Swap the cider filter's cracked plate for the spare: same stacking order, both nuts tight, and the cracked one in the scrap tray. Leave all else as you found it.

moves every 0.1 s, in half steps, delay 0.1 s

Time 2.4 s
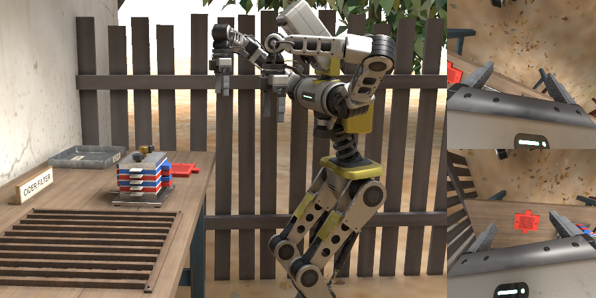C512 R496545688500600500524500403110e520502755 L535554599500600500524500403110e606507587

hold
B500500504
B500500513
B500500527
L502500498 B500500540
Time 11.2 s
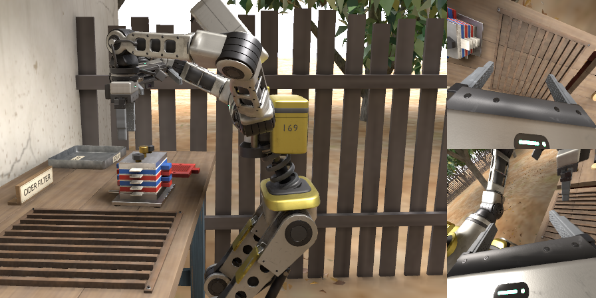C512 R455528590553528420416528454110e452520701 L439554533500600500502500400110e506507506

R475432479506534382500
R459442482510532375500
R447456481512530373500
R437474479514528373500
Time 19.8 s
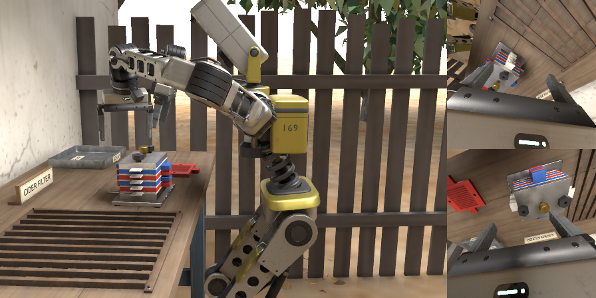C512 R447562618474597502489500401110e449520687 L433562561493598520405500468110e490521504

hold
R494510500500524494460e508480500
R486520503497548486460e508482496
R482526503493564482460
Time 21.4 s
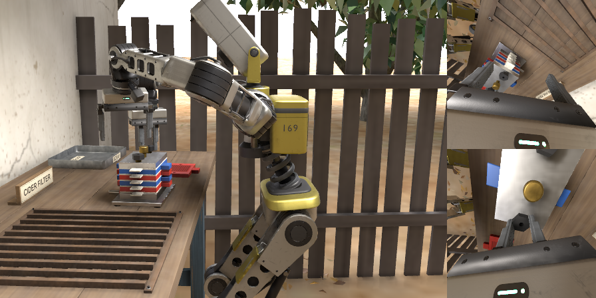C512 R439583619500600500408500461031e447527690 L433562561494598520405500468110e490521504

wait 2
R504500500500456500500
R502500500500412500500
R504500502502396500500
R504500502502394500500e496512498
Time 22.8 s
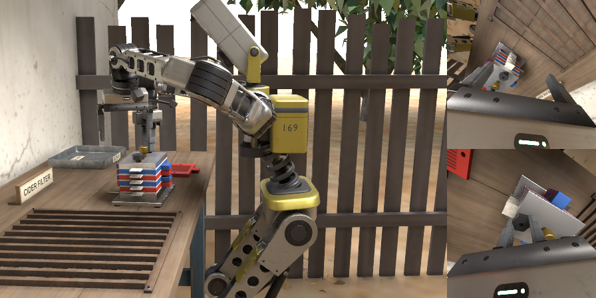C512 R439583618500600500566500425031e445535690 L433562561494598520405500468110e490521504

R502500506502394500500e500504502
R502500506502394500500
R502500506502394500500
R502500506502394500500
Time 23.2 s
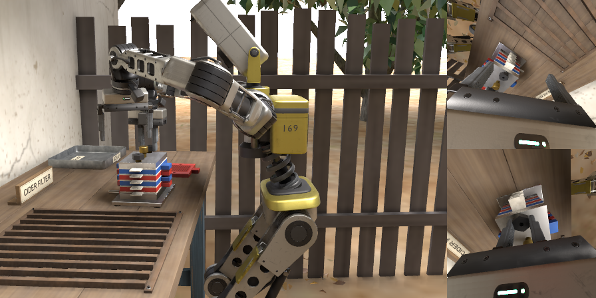C512 R439582618500600500600500493031e444537690 L433562561494598520405500468110e490521504

R500500506502396500500
R500500506502396500500
R500500506502394500500e500502500
R498500504502394500500
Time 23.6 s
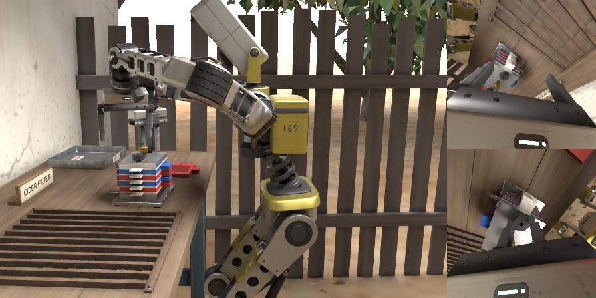C512 R439582618500600500575500566031e444540689 L433562561493598520405500468110e490521504

R498500504500396500500
R498500504500396500500
R498500504500394500500e502484504
R498500502500394500500
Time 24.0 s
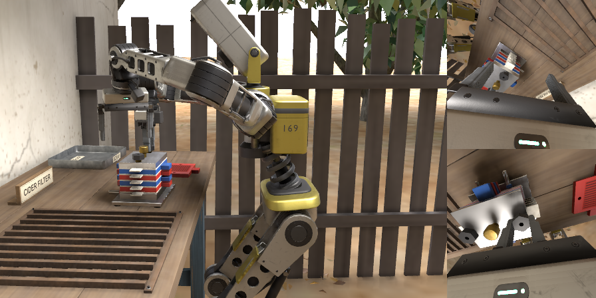C512 R439582618500600500507500600031e444542689 L433562561493598520405500468110e490521504

R498500502500396500500e500496500
R498500502500396500500
R498500502500396500500
R498500500500404500514
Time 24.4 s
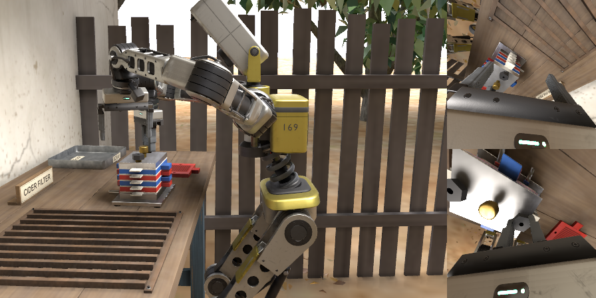C512 R439582618500600500434500575031e444540689 L433561561493598520405500468110e490520504

R498500500500440500500
hold
hold
hold
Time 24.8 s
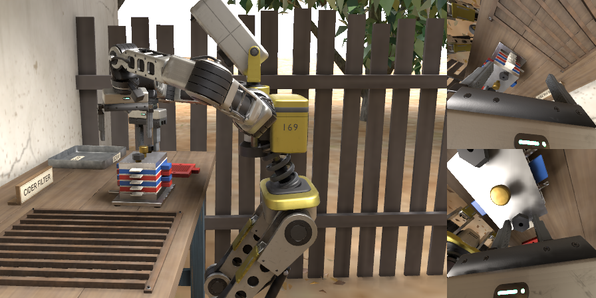C512 R439582619500600500407500537045e443542689 L433562561494598520405500468110e490521504

hold
R500498500500546500500e502486504
R500498500500590500500
R500500500500606500500
R500500500500608500500
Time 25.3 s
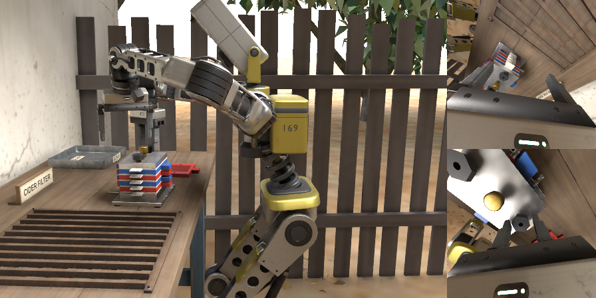C512 R439582619500600500425500566045e444540689 L433562561494598520405500468110e490521504

R500500500500608500500
R500500500500606502500e502486502
R500500500500606502500
R502500500500608500500
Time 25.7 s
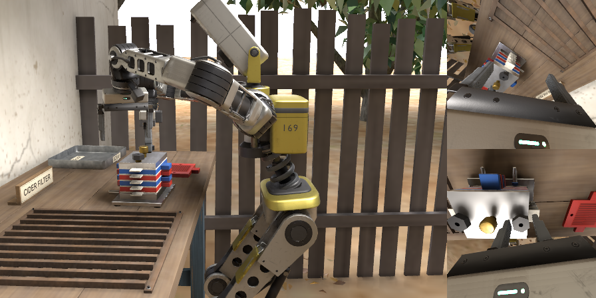C512 R439582619500600500496500600045e444538690 L433562561493598520405500468110e490521504

R502500500500608498500e502488502
R500500500500608500500
R498500500500608500500
R500500500500606500500
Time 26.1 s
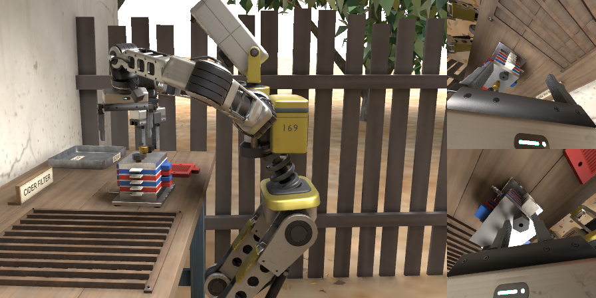C512 R439582619500600500571500571045e444536690 L433562561493598520405500468110e490521504

R500500500500608500500e504480500
R500500500500608500500
R500500500500608500500
R500500500500606500500
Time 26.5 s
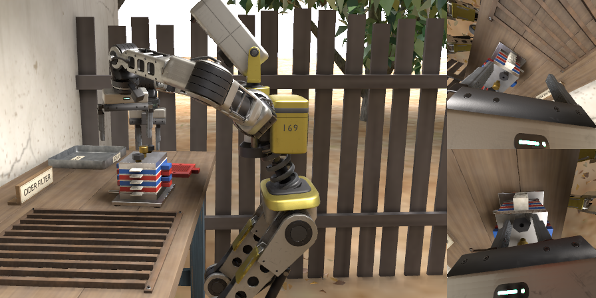C512 R439582619500600500600500497045e445533690 L433562561493598520405500468110e490521504

R500500500500606500500e504482500
R500500500500608500500
R500500500500608500500
R500500500500608500500
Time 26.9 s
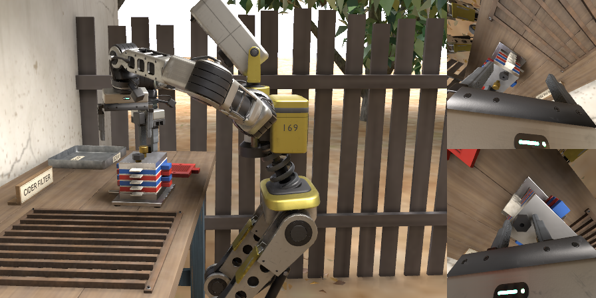C512 R439582618500600500566500425045e446529690 L433561561493598520405500468110e490521504

R500500500500608500500e506480500
R500500500500606500500
R500500500500606500500
R500500500500608500500e508478498
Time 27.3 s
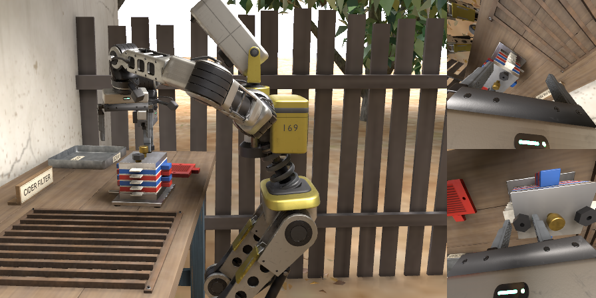C512 R439582619500600500491500400045e447526690 L433562561494598520405500468110e490521504

R500500500500608500500
R500498500500600502500
R500498500500562500500
R500500500500522500500
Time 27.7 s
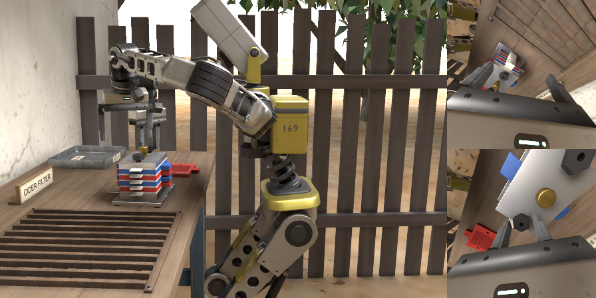C512 R439582619500600500423500437045e449521690 L433562561493598520405500468110e490521504

hold
hold
R500500500500498500460
R500500500500498500460
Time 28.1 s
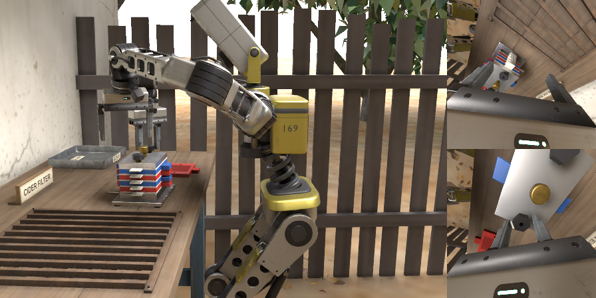C512 R439582619500600500417500445045e449521690 L433562561493598520405500468110e490521504

R502500502500500500470
hold
R502500500500492500500
R502500500500454500500
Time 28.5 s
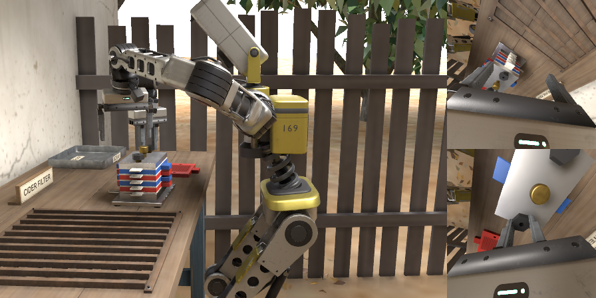C512 R439582618500600500417500444031e449521690 L433562561494598520405500468110e490521504

R502500500500414500500e494514502
R502500502500394500500
R502500502500390500500
R502500502500390500500e494518500
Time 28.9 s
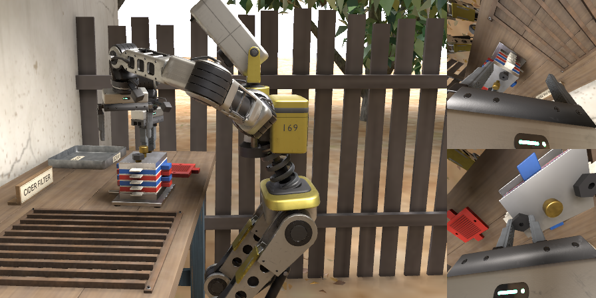C512 R439582618500600500467500406031e448524690 L433562561493598520405500468110e490521504

R502500502500390500500
R502500502502390500500
R502500502502392500500
R502500504502392500500e496516498
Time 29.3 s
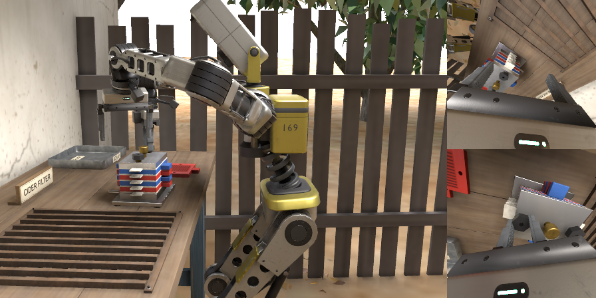C512 R439582618500600500546500411031e446528690 L433562561494598520405500468110e490521504

R502500504502390500500
R502500504502390500500e498510502
R502500504502390500500
R500500504502390500500
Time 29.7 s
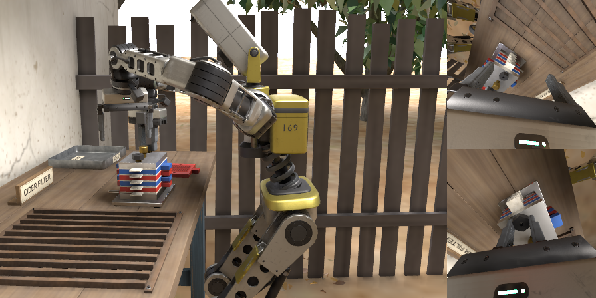C512 R439582618500600500596500473031e445532690 L433562561494598520405500468110e490521504

R500500504502390500500
R500500504502390500500e498510500
R500500504502390500500
R500500504502392500500
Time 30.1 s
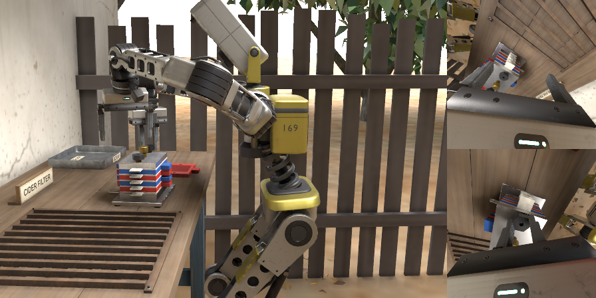C512 R439582618500600500585500553031e445535690 L433562561493598520405500468110e490521504

R500500504502392500500
R498500504502390500500e498508498
R498500504500390500500
R498500502500390500500
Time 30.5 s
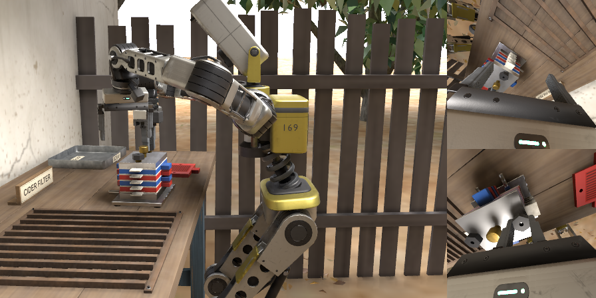C512 R439582618500600500519500598031e444538690 L433561561493598520405500468110e490521504

R498500502500390500500
R498500502500392500500e500504500
R498500502500392500500
R498500502500392500500
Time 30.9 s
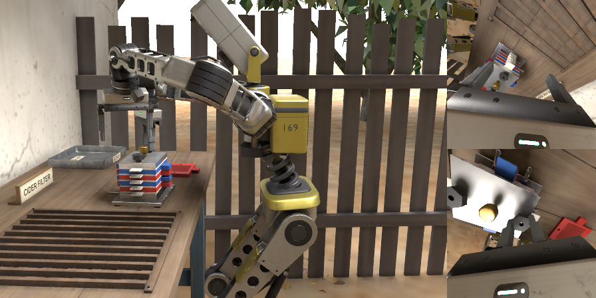C512 R439582618500600500441500580031e444540689 L433562561494598520405500468110e490521504

R498500502500400500514
R500500500500438500500
R500500500500478500500
hold
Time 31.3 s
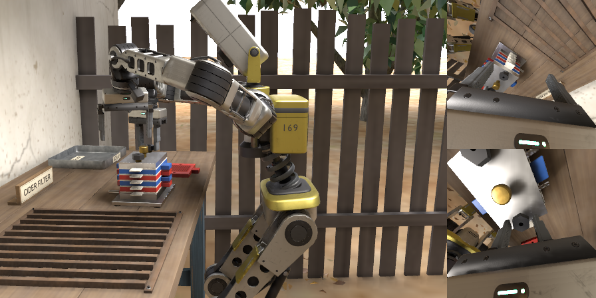C512 R439582619500600500406500534045e444542689 L433562561493598520405500468110e490521504

hold
hold
R500500500500546500500e502488504
R500500500500592500500
R500500500500608500500
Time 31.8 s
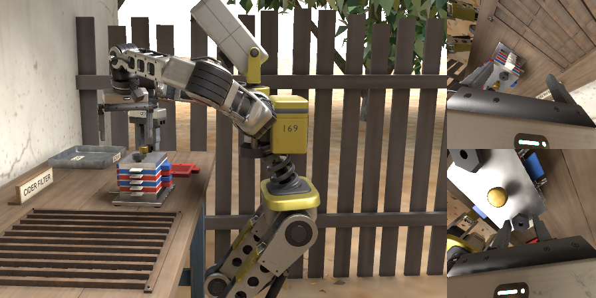C512 R439582619500600500417500555045e444541689 L433562561494598520405500468110e490521504

R500500500500610500500
R500500500500610500500
R500500500500610502500e502484504
R500500500500610502500
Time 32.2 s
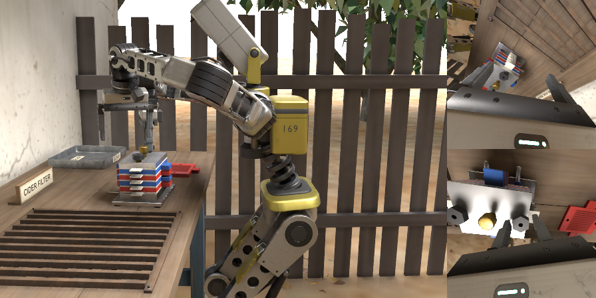C512 R439582619500600500485500599045e444540689 L433562561493598520405500468110e490521504

R502500500500608500500
R500500500500608500500
R500500500500610500500e502486500
R500500498500610500500
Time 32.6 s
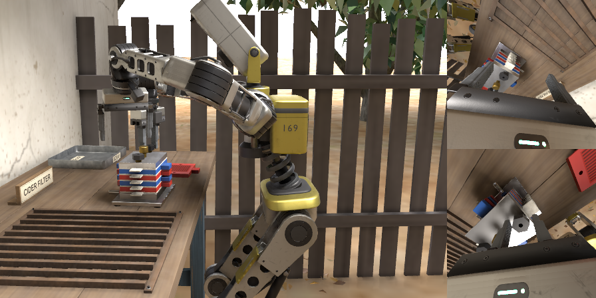C512 R439582619500600500562500578045e444537690 L433562561494598520405500468110e490521504

R500500500500610500500
R500500500500608500500e504484504
R500500500500608500500
R500498500500610500500
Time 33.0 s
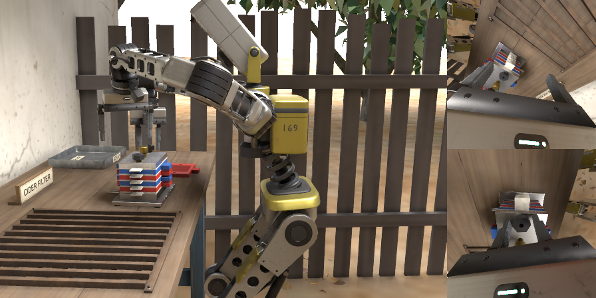C512 R439582619500600500600500507045e445534690 L433562561494598520405500468110e490521504

R500500500500610500500
R500500500500610500500e504482502
R500500500500610500500
R500500500500608500500
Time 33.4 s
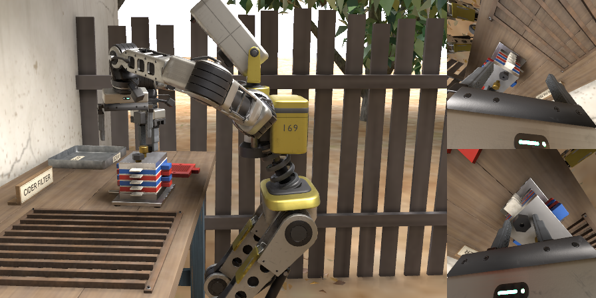C512 R439582619500600500572500430045e446530690 L433561561493598520405500468110e490521504

R500500500500608500500
R500500500500610502500e506478500
R500500500500610502500
R500500500500608500500
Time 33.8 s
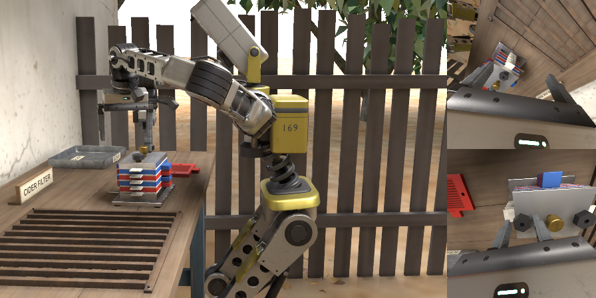C512 R439582619500600501497501400045e447527690 L433561561493598520405500468110e490521504

R500500500500608500500e508478498
R500500500500610500500
R500498500500602500500
R500500500500564500500
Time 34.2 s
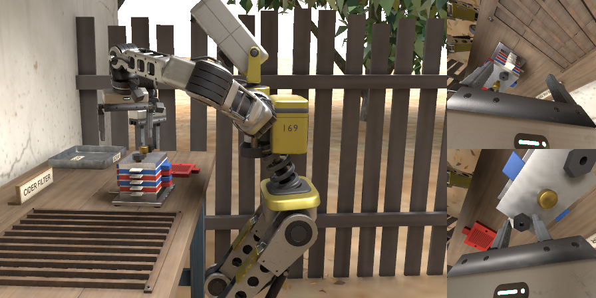C512 R439582619500600501425501434045e448522690 L433562561494598520405500468110e490521504

hold
hold
hold
R500498500500500500460
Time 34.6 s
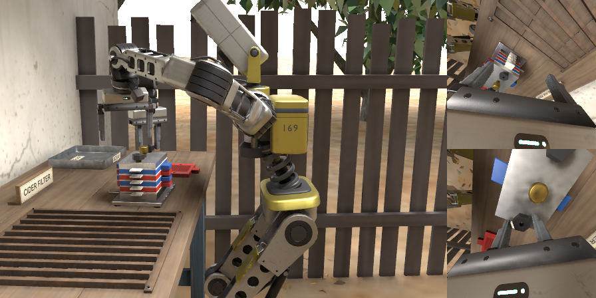C512 R439582619500600501414501449045e449521689 L433562561493598520405500468110e490521504

R500500500500500500460
R502500500500500500469
hold
R502500500500474500500
R502500500500430500500e496510502
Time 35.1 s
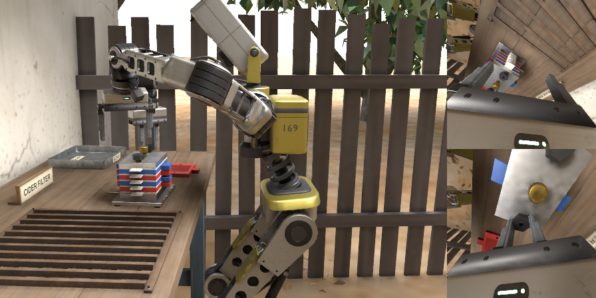C512 R439582618500600501414500449031e449521689 L433562561494598520405500468110e490521504

R502500500500400500500
R502500502500392500500
R502500502500390498500e494518502
R502500502500388498500
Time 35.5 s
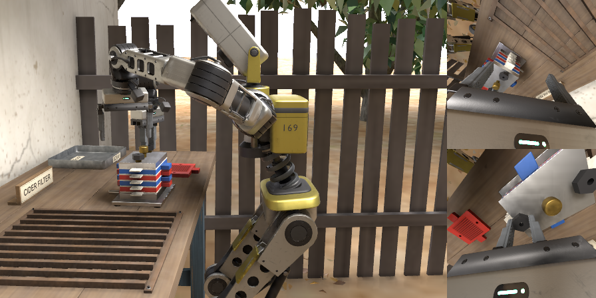C512 R439582618500600500462500408031e447525690 L433562561494598520405500468110e490521504

R502500502500388498500
R502500502500388498500
R502500502500390498500e496514500
R502500504502390498500
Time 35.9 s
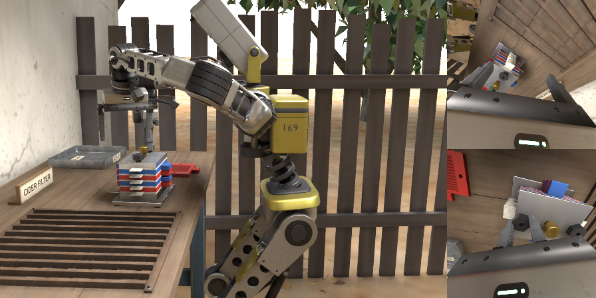C512 R439582618499600500543500410031e446529690 L433562561494598520405500468110e490521504

R502500504502388498500
R502500504502388498500
R502500504502390498500e498512500
R500500504502390498500
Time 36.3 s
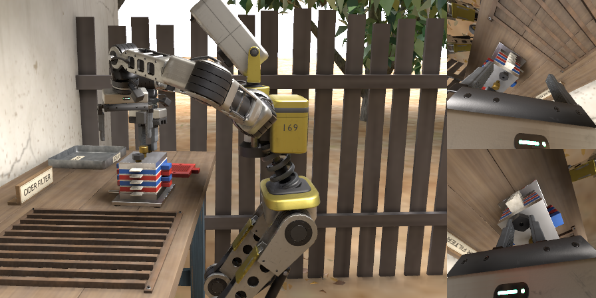C512 R439582618500600500596500471031e445532690 L433562561493598520405500468110e490521504

R500500504502388500500
R500500504502388500500
R500500504502390500500e498508498
R500500504502390500500
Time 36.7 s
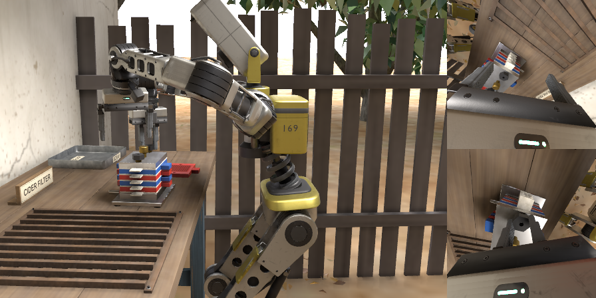C512 R439582618500600499586500551031e445536690 L433562561493598520405500468110e490521504

R498500504502388500500
R498500504502388500500
R498500504502390500500e500504498
R498500502502390502500
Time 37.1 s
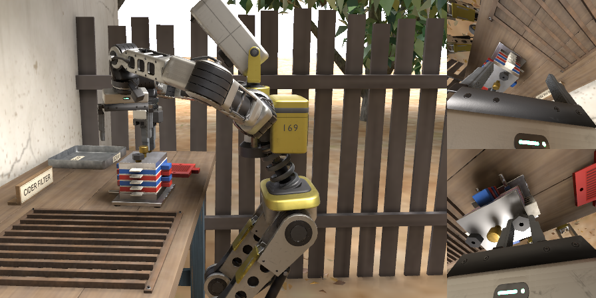C512 R439582618500600499520500598031e444538690 L433562561493598520405500468110e490521504

R498500502502390502500
R498500502502390502500
R498500502500390502500
R498500502500390502500e500502500
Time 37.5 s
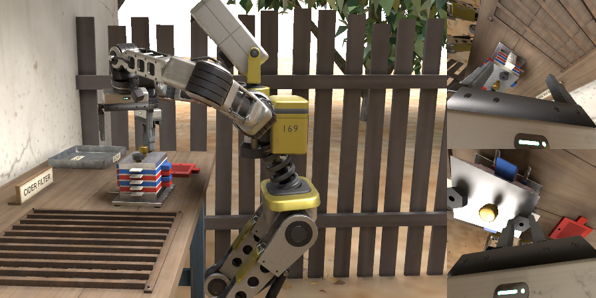C512 R439582618501600500441500581031e444540689 L433562561493598520405500468110e490521504

R498500502500416502514
R500500500500460502500 L500500500
hold
R500500500500498500500
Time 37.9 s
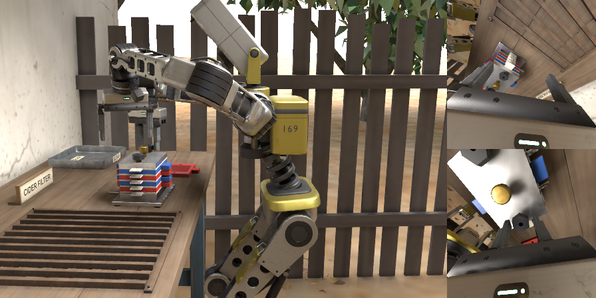C512 R439582619500600500406500535045e444541689 L433562561493598520405500468110e490521504

hold
hold
hold
R500500500500546500500
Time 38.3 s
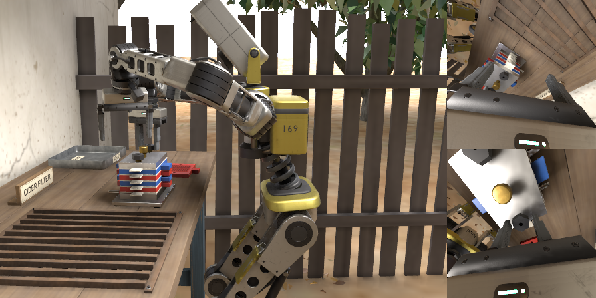C512 R439582619500600500406500534045e444541689 L433562561493598520405500468110e490521504

R500500500500592500500
R500498500500608500500
R500500500500608500500
R500500500500608500500e502484504
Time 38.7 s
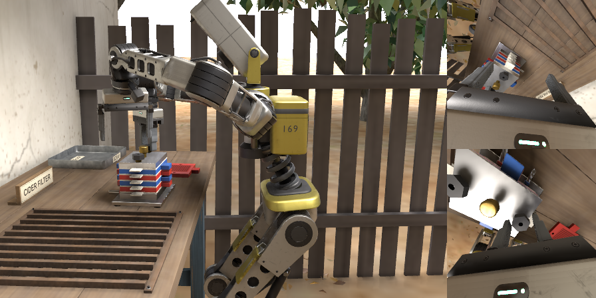C512 R439581619500600500445500584045e444541689 L433562561493598520405500468110e490521504

R500500500500608502500
R500500500500608502500
R500500500500608500500
R500500500500608498500
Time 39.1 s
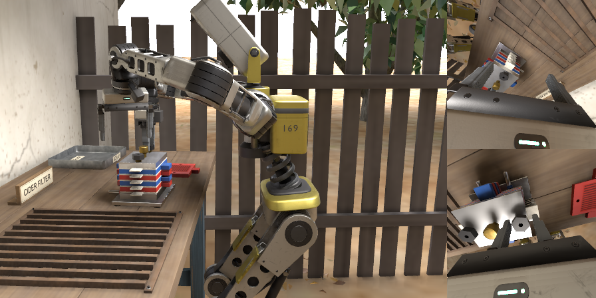C512 R439582619500600500524500597045e444538690 L433562561493598520405500468110e490521504

R500500500500608500500e502484500
R500500500500608500500
R500500500500608500500
R500500500500608500500e504482502
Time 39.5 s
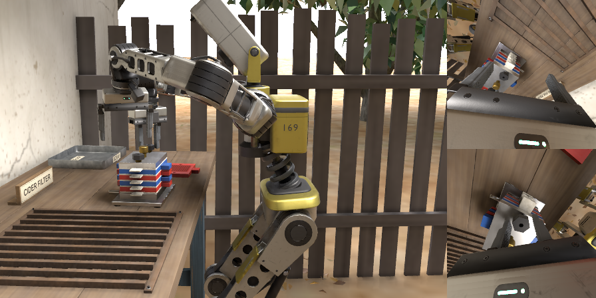C512 R439582619500600500587500549045e444535690 L433562561493598520405500468110e490521504

R500500498500608500500
R500500500500608500500
R500500500500608500500
R500500500500608500500
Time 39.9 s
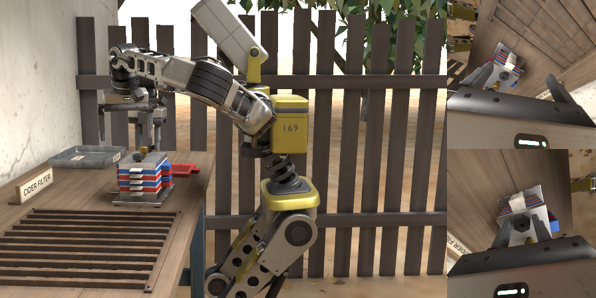C512 R439582619500600500595500469045e445532690 L433562561494598520405500468110e490521504

R500500500500608500500e504482498
R500500500500608500500
R500498500500608500500
R500500500500608500500e506480500
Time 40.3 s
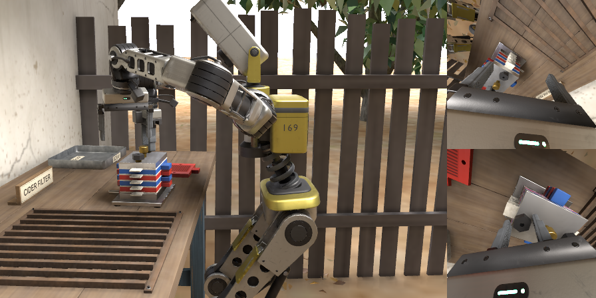C512 R439582619500600500542500409045e446529690 L433562561493598520405500468110e490521504

R500500500500608500500
R502500500500608500500
R500500500500608500500e508476498
R500500500500608500500
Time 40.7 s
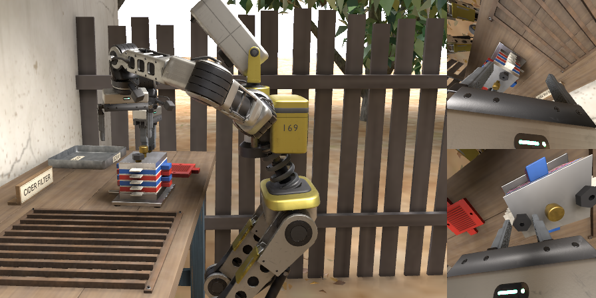C512 R439582619500600500462500407045e447525690 L433562561494598520405500468110e490521504

R500498500500600502500
R500500500500562500500
R500500500500522500500
hold
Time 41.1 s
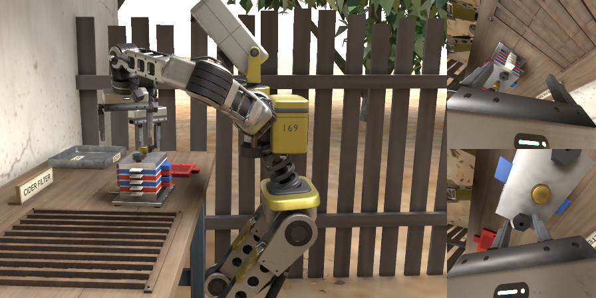C512 R439582619500600500417500444045e449521690 L433562561493598520405500468110e490521504

hold
R500500500500500500460
R500500500500500500460
R500500500500500500464
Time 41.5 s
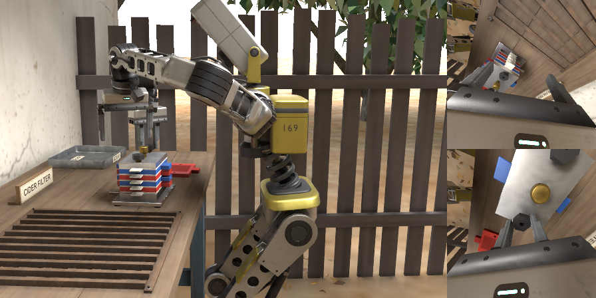C512 R439582619500600500417500444031e449521690 L433562561493598520405500468110e490521504

hold
R502500500500492500500
R502500500500454500500
R502500500500412500500
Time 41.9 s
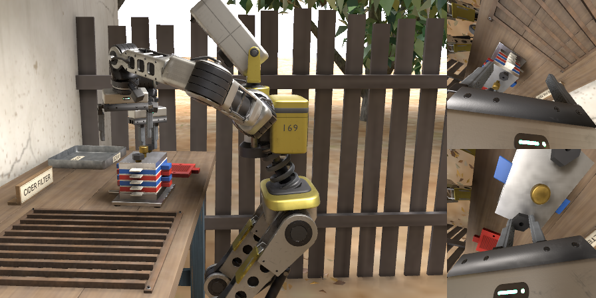C512 R439582619500600500421500439031e449521690 L433562561494598520405500468110e490521504

R502500500500394498500e494518502
R502500502500392498500
R502500502500392500500
R502500502502390498500
